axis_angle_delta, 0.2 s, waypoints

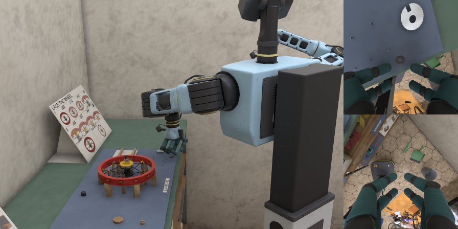R 332 -341 333, 0 0 -100, 1 -100 0, 13, tips 19 -14 131, 19 15 131, -19 15 131, -19 -14 131. L 519 20 28, -7 -2 -100, 33 -94 0, 30, tips 19 23 109, 19 -23 109, -19 -23 109, -19 23 109. Base. Camera -688 904 683, 77 -56 -30, -59 -81 -2

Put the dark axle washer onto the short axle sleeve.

right position: 0.0 0.0 0.0; rotation: -0.84 -0.55 0.05 0.1; thumb: 0.0 0.1 0.0; index: 0.0 0.0 0.0; middle: 0.0 -0.1 0.0
left position: -0.1 -0.1 -0.9; gripper: 3.1; thumb: 0.0 -0.1 0.0; index: 0.0 0.0 0.0; middle: 0.0 0.0 0.0; ring: 0.0 0.0 0.0
base: 0.0 0.0 0.0
